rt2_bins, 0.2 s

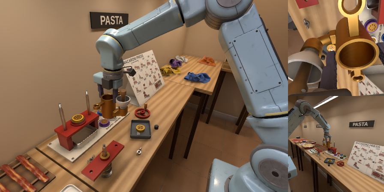R 578 -13 233, 0 0 -100, 100 -1 0, 56. Base. Camera 266 385 528, 38 -79 -48, -88 -46 7

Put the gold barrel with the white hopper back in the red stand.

0 150 138 133 128 129 126 93 128 128 128
